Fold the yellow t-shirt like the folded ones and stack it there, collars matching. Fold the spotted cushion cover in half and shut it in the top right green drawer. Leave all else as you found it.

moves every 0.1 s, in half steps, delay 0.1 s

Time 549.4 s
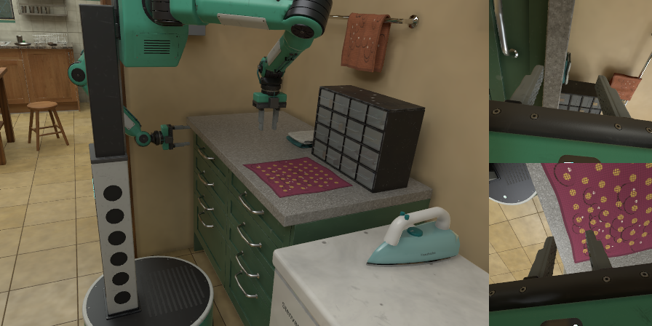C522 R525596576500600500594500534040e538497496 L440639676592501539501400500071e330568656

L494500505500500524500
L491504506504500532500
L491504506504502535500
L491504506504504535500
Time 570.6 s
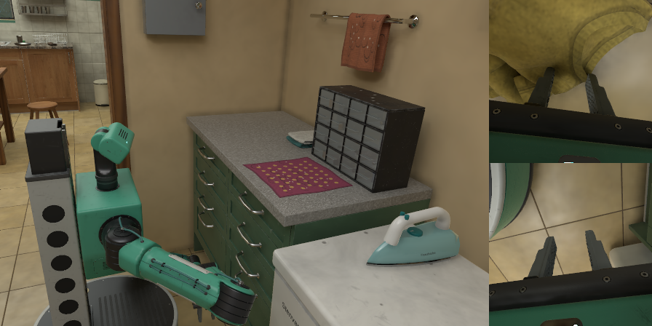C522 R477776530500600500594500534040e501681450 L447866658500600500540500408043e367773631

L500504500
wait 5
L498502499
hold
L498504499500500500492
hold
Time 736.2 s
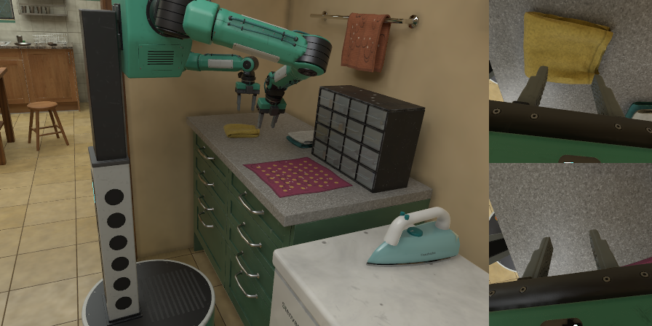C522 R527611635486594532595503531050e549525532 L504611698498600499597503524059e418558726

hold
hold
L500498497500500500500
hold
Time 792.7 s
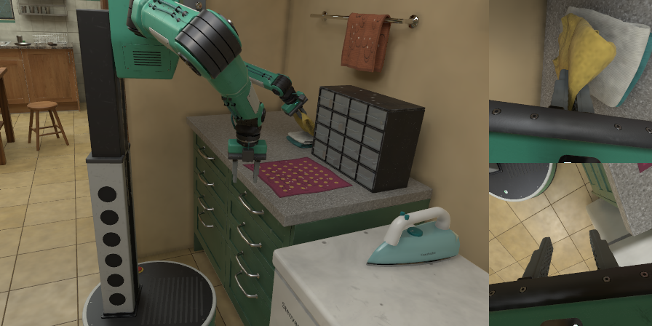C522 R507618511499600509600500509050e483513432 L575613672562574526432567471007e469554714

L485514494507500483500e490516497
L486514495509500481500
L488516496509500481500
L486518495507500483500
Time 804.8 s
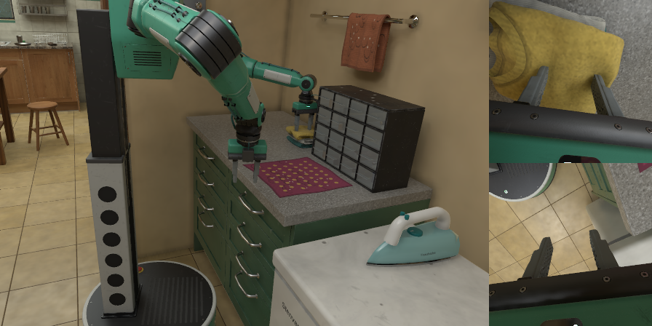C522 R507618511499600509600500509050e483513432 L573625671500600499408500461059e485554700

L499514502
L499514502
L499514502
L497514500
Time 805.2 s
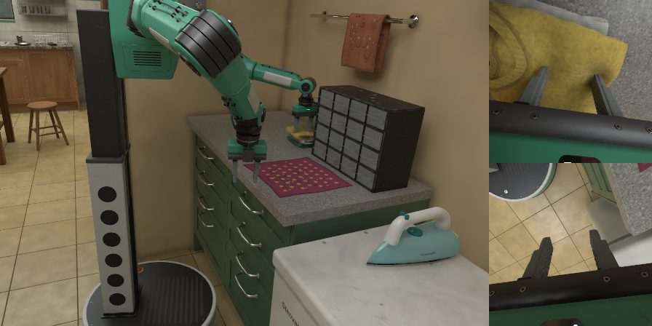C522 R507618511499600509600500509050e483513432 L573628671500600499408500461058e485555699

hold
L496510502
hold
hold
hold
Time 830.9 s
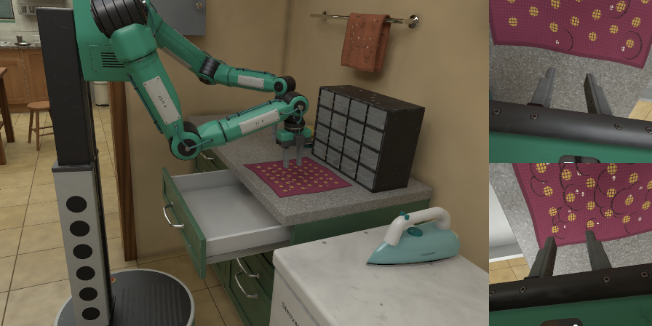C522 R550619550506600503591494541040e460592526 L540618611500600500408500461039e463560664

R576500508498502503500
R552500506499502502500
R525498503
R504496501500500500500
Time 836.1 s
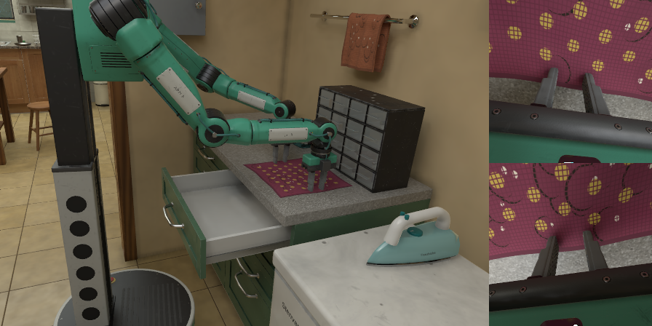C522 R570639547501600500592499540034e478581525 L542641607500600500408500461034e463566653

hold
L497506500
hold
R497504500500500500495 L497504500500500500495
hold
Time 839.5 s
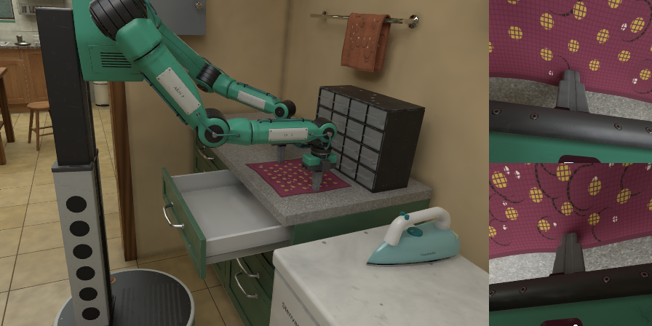C522 R570639547501600500592499540000e478581525 L542641607500600500408500461000e463566653

R498492499499500502525 L496492502500500500525
R497490500 L497490500
R496490499500500500540 L497490500500500500540
R496492499500500500527 L497492500500500500527
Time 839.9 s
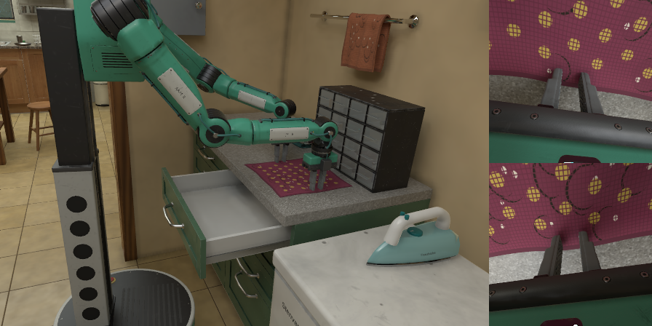C522 R570639547500600500592500540034e478581525 L542640607500600500408500461034e463566654

R498496499
hold
R500500500500500500525 L500500500500500500525
R497502500 L498502499
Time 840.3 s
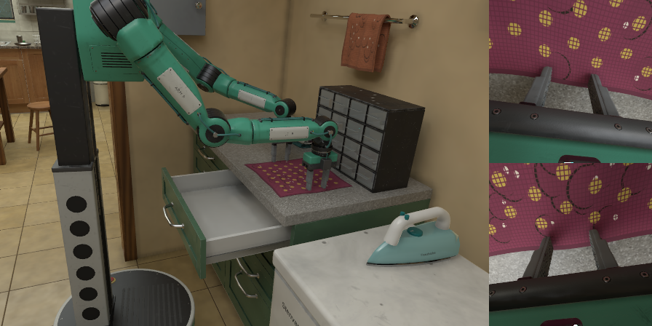C522 R570638547499600500592501540060e478581525 L542639607500600500408500461060e463566654

R497502500 L498504499
hold
hold
hold
R497502500 L497500500
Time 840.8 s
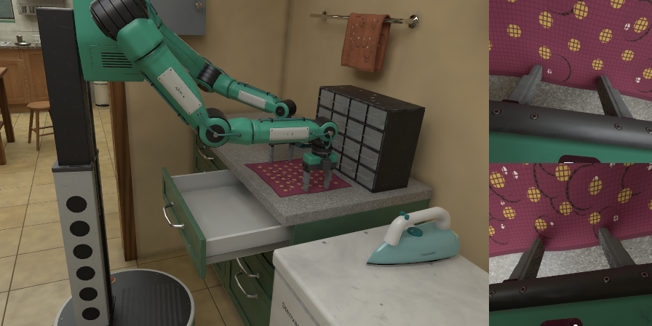C522 R570639547499600500592501540075e478581525 L542640607500600500408500461075e463566653

R497506500 L499506502
R496508499 L499508502
R496508499 L499508502
R496508499500500500500
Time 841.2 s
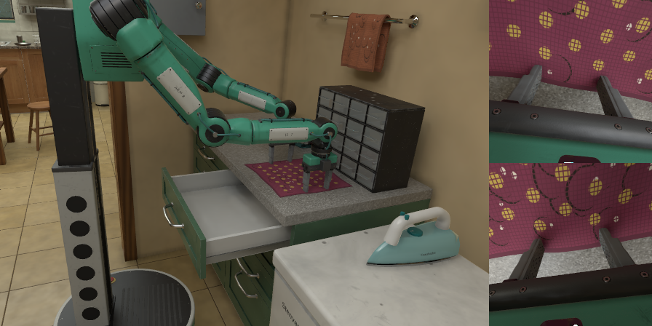C522 R570639547500600500592500540075e478581525 L543641607500600500408500461075e463566653

hold
hold
R497510498
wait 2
R496508499499500502496 L497506500501500498496
hold
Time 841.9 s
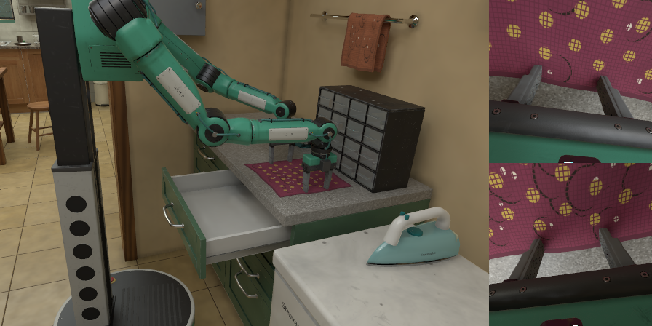C522 R570639547501600500592499540075e479581525 L543641607500600500408500461075e463566652

hold
L499508502
R496508499500500500497 L499506502500500500497
hold
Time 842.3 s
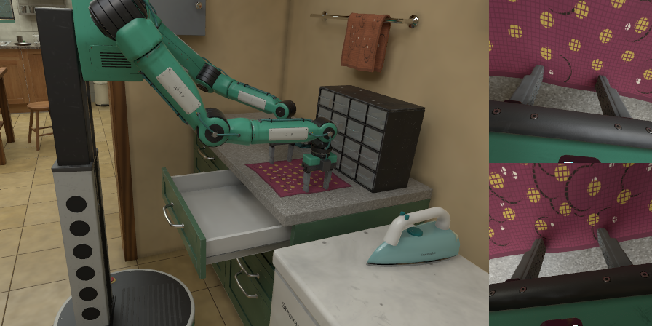C522 R570639547501600500592499540068e478581525 L543641607500600500408500461068e463566652

hold
hold
R497508498499500502497 L497508500501500498497
hold
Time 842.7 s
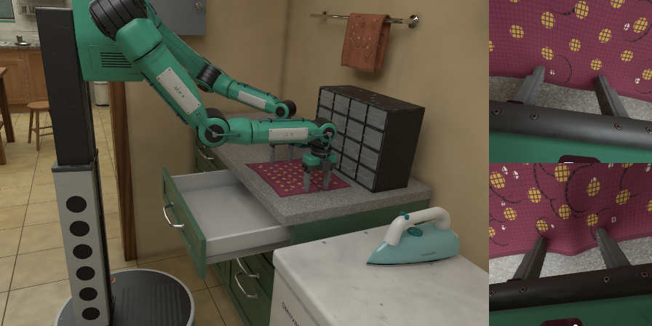C522 R570639547501600500592499540066e478581525 L543641607500600500408500461065e463566652

L497506500
hold
R496508499500500500497 L497506500500500500497
L497508500
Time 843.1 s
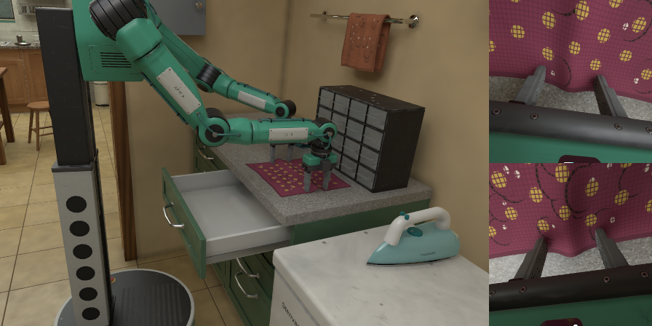C522 R570639547501600500592499540063e478581525 L543641607500600500408500461062e463566653

hold
L497506500
R497508498499502502497 L497506500503500500497
hold
L497508500500500500500
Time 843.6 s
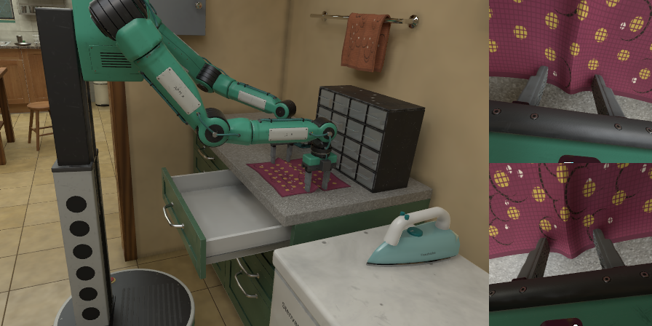C522 R570639547501600500592500539060e478581525 L543641607500600500408500461060e463566652

hold
R496508499500500500497 L496506502500500500497
hold
hold
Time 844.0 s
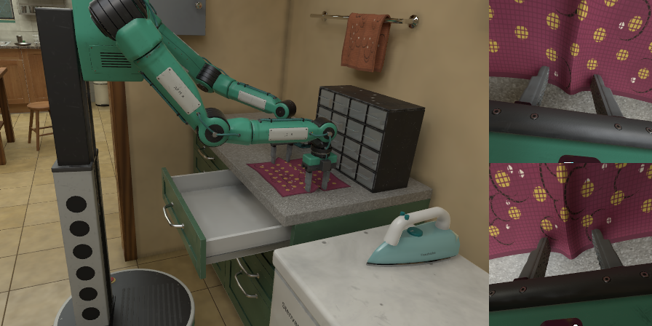C522 R570639547501600500592499539057e478581525 L543641607500600500408500461057e463566652

L497508500
R497506498499500502497 L497508500501500498496
hold
R498508499
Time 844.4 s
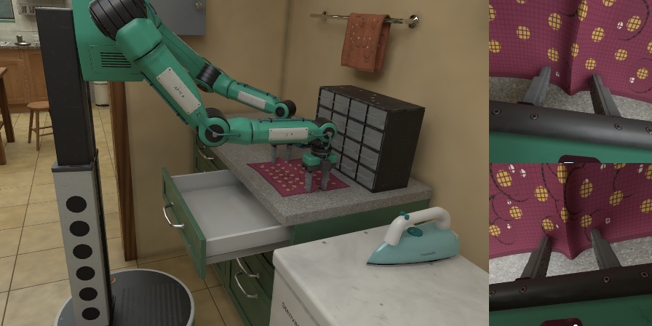C522 R570639547500600500592500539054e478581525 L543641607501600500408501461053e463566653

L497506500
R496508499500500500497 L497506500502498501497
hold
L497508500500500500500
hold
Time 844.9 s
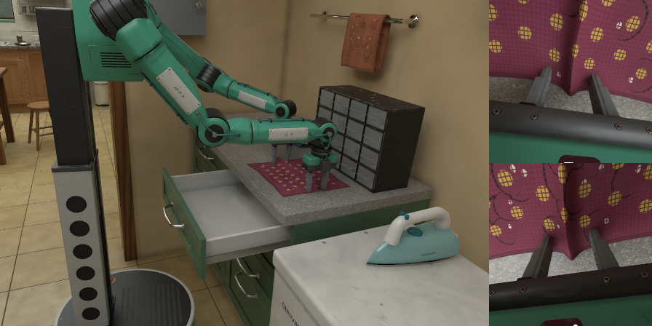C522 R570639547501600500592499539051e478581525 L543641607500600500408500460050e463566652

R496508499499500502497 L496506502500500500497
hold
hold
L497508500
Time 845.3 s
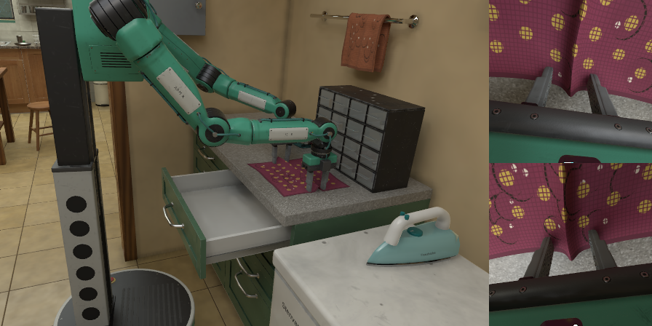C522 R570639547501600500592500539048e479581525 L543641607500600500408500460047e463566652

R497508498500500500496 L497508500501500498497
hold
hold
hold
R496508499499500502497 L496506502502500501497
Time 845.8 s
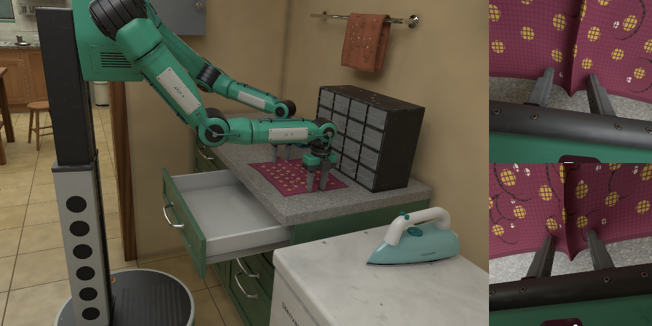C522 R570639547501600500592499539044e478581525 L543641607501600500408500460044e463566653

hold
hold
L499508502
hold
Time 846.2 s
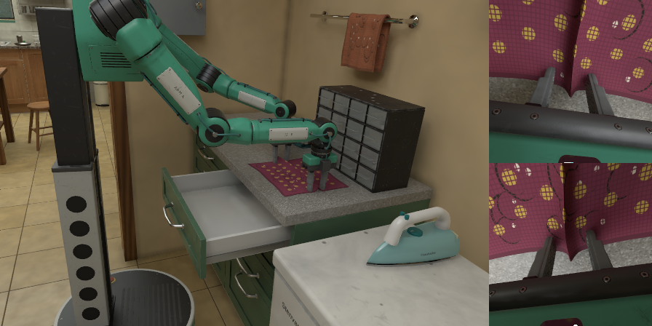C522 R570639547501600500592500539041e478581525 L543641607500600500408500460041e463566652

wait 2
L497506500
R497506498500500500492 L497506500500500500492
hold
L496504502
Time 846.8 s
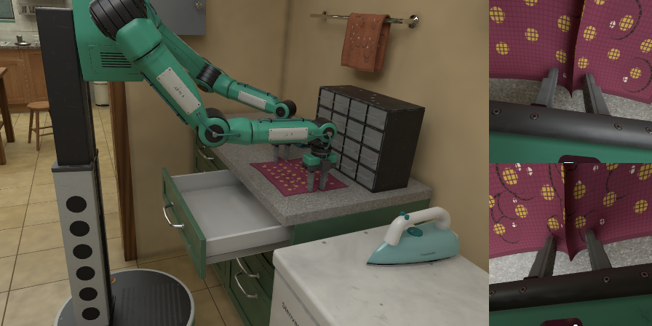C522 R570639547501600500592499539033e478581525 L543641607500600500408500461033e463566652

hold
R496506499499500502493 L497506500500500500493
hold
R496506499500500500493 L497506500500500500493
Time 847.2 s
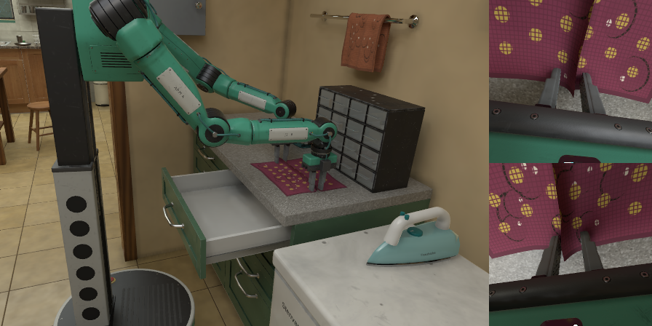C522 R570639547500600500592500539027e478581525 L543641607500600500408500461027e463566652

L497504500
R496506499500500500492 L497504500501500498492
L497506500
R497506500499500502495 L497506500502500501495
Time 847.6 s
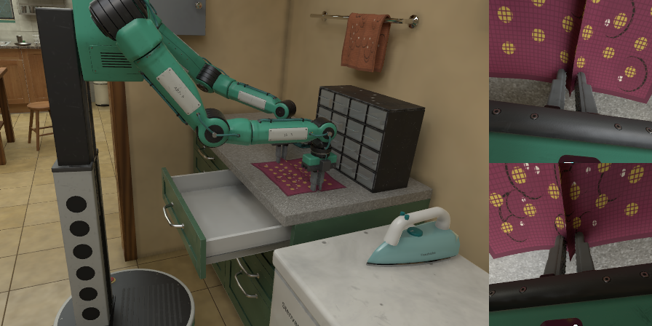C522 R570639547501600500592499539013e478581525 L543641607501600500408501461013e463566653

hold
R498506499500500500495 L497504500500500500495
hold
hold
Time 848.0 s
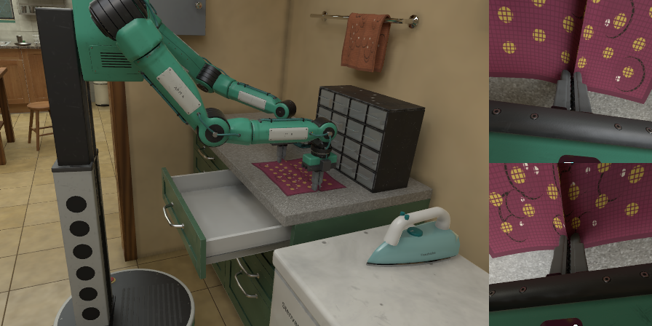C522 R570639547501600500592500539003e478581525 L543641607500600500408501461002e463566652

L497506500
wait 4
R496494499500500503500 L494492501
R496480499 L494478501
R498460499 L497460500499500502500
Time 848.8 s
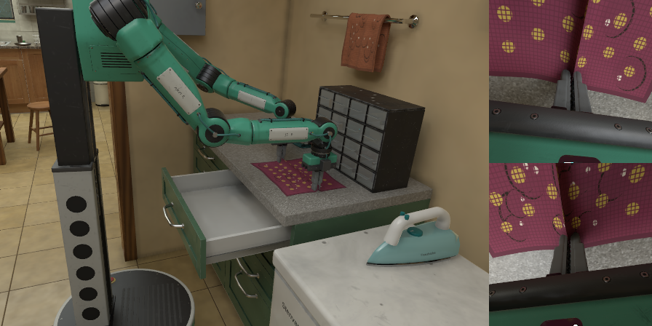C522 R570639547499600500592501539003e478581525 L542640607500600500408500461002e463566653

R498444499 L497446500
R496440499 L496440499
R496440499 L497440500
R498442499 L497442500
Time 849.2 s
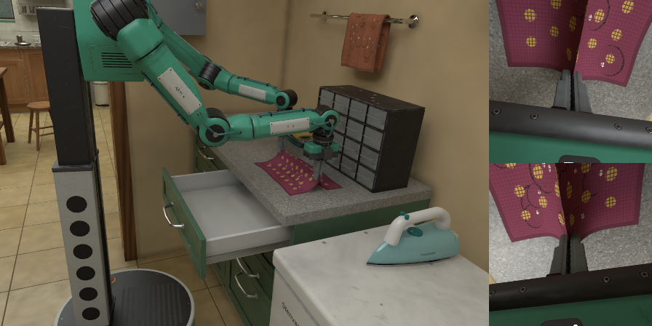C522 R569628547500600500592500539003e478581526 L542629607500600500408500461002e463564657

R498442499501500498500 L497444498501500498500
R496442499502500497500 L494442498502500497500
R491444499501500496500 L491442499502500497500
R486444495502500494500 L487444498502500494500
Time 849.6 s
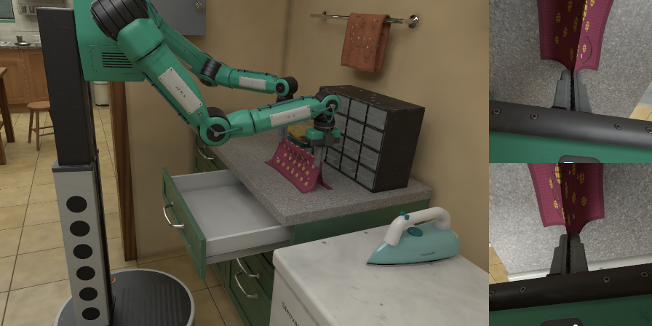C522 R569615547501600501592498540003e479581526 L542617607502600501408502461002e464561660

R479450495503500492500 L479450495503500492500
R467462491504502491500 L467462491504500491500
R455476487504502491500 L455476487504500491500
R448484487503500492500 L446484486504500491500
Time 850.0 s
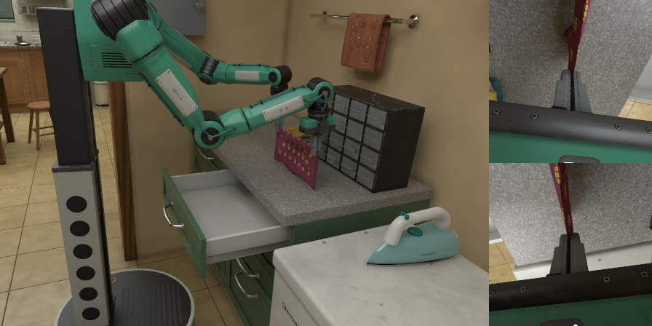C522 R564606546508600504592492539003e474584526 L537607606508600503408508461002e463560665

R446488486503500492500 L446488486505500494500e483506520
R446492486503500492500 L446492486505500494500
R446496486502500494500e455524484 L446496486502500494500
R445498487502500494500 L445500487502500494500
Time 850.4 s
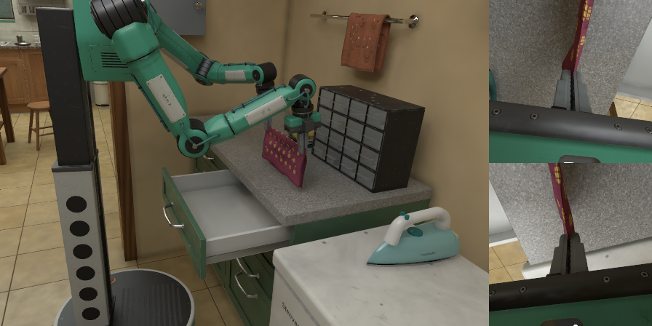C522 R553604543514599506591485539003e463590525 L525605603514599506409515461002e459562669

R445498487504500495500 L445500487504500495500
R445500487504500495500 L443500486504500495500
R445500487502500494500 L445500487502500494500
R445500487502500494500 L445502487502500494500
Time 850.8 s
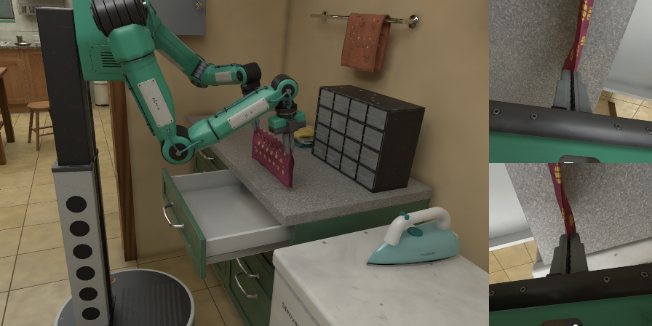C522 R541604540518598508590481538003e452595522 L514605600518598508410519461002e453565672

R445500487 L445502487502500497500
R445502487502500497500 L445500487502500497500
R445502487 L445502487502500497500
R443504486501500498500 L445502487
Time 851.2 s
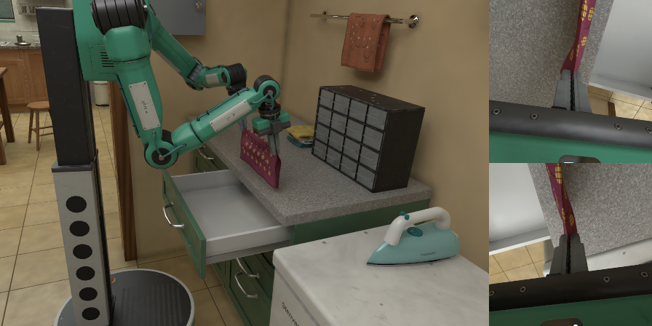C522 R529604537521597509590477538003e440599520 L502606597521597509411523461002e449569673

R443504486e451510482 L443504486501500498500
R446506486 L445508484
R446510486 L446510486
R446516486 L446516486
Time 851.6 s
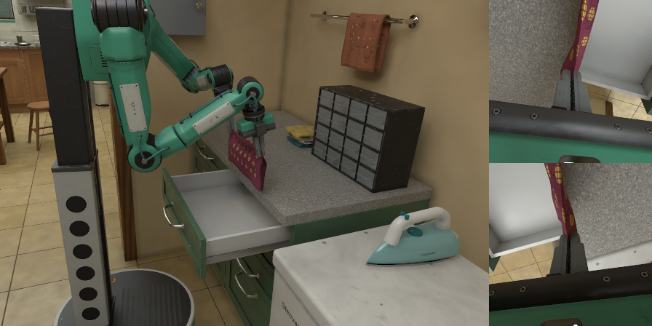C522 R517606534521597510590477538003e428601517 L490607594522597509411524462002e444572673

R448520487 L449520488
R455530490 L455532490500500503500
R466540492499500502500 L466540492
R476548495496500505500 L478548496498500506500
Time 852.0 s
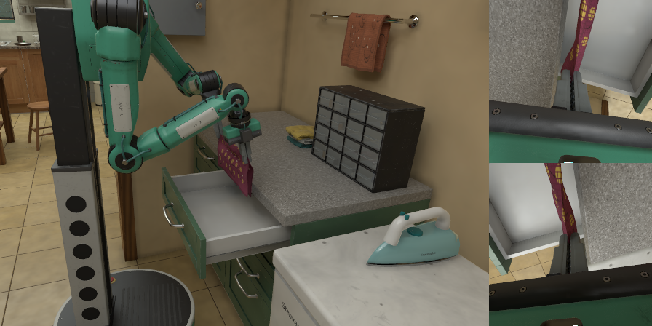C522 R507612532521597510590477538003e415602515 L480613592521597510411523462002e439576673

R485552497497500508500 L487552498497500508500
R493544500497500508500 L493544500495500506500
R496530499 L496530499496500505500
R497514498499500502500 L497514498
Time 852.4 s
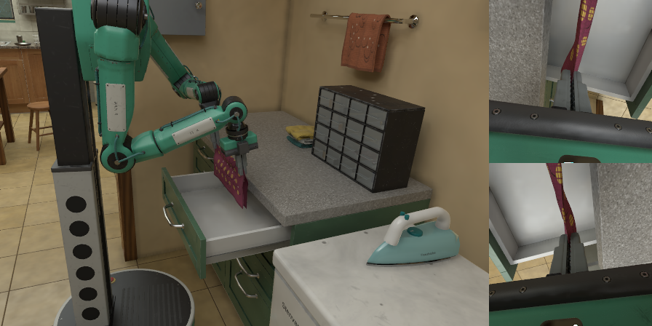C522 R505622532516598507591482538003e410601514 L478623592516598507410518461002e435579673

R497504498 L497504498
hold
hold
L500498500
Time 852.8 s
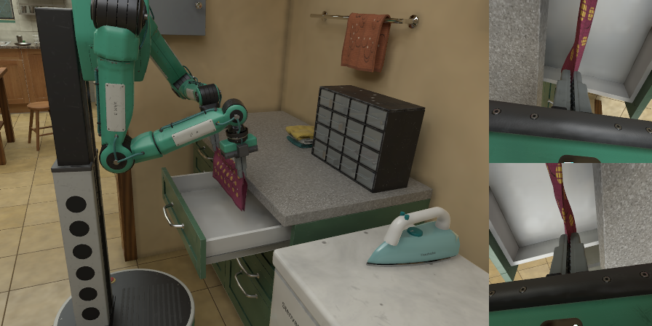C522 R505623531516599507591483539003e409601513 L478624591516599507409517461002e434579673

hold
L500498500
L501498498
hold
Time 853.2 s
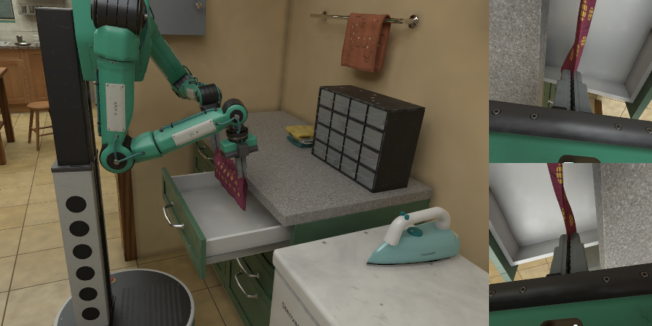C522 R505623532516599507591483539003e410601513 L478624591516599507409517461002e434579673

hold
hold
hold
hold
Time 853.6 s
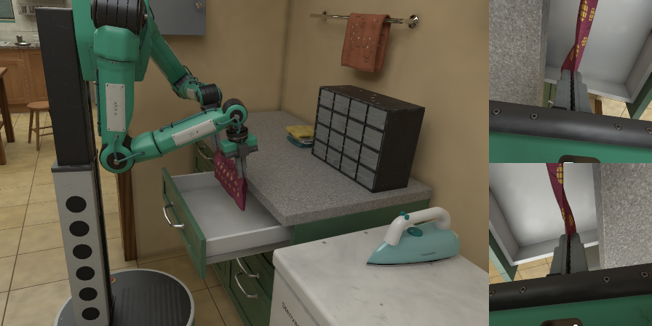C522 R505623532516599507591483538003e410601513 L478624591516599507409517461002e434579673

hold
hold
hold
hold
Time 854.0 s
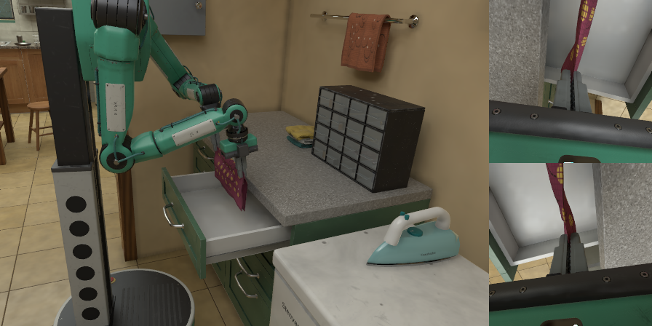C522 R505623532516599507591483539003e410601513 L478624591516599507409517461002e434579673

hold
hold
hold
hold
R502506501 L500504500
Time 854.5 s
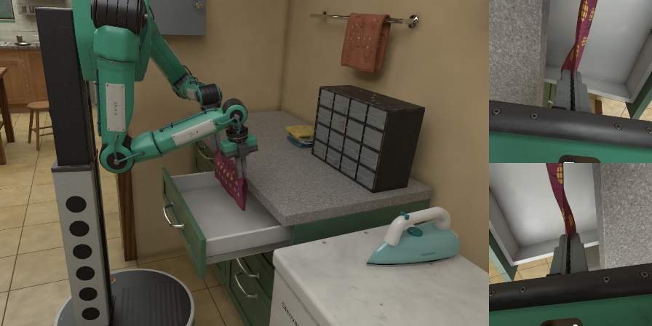C522 R505623532516599507591483539003e410601513 L478624591516599507409517461002e434579673

R504512501 L502512501
R508520503 L505520504
R511526505e508502493 L509526504
R511528505 L511530505
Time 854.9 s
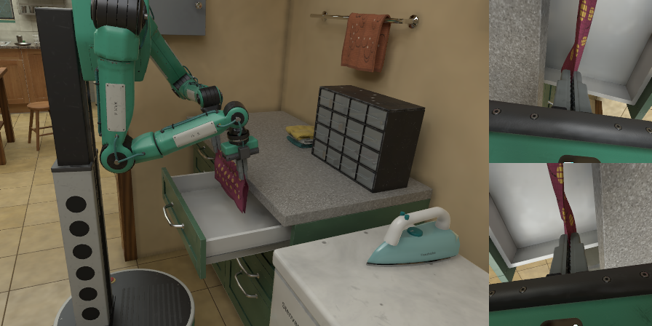C522 R506626532515599507591483539003e410601514 L479627592516599507409517461002e434579673

R510528503 L511528505
R512530504 L511528505
R511530505 L511528505
R511528505 L511530505
